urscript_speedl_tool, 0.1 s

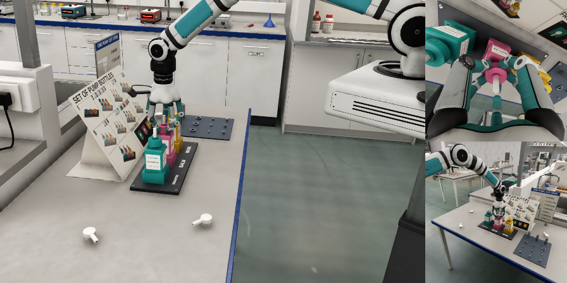R -140 494 1185, 0 100 0, 62 0 78, 35, tips 0 -26 146, 23 -11 146, 18 18 146, -13 22 146, -25 -5 146. Base. Camera 633, 2 42 91, 100 -4 0

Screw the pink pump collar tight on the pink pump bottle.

speedl(in_tool([0.003, -0.002, 0.001, -0.01, -0.01, 1.01]), a=5)
rq_move(223)
set_thumb([0.000, 0.000, 0.000])
set_index([0.002, 0.017, 0.000])
set_middle([-0.015, 0.008, -0.001])
set_ring([0.000, 0.000, 0.000])
set_little([0.002, -0.020, 0.002])
set_base([0.000, 0.000, 0.00])
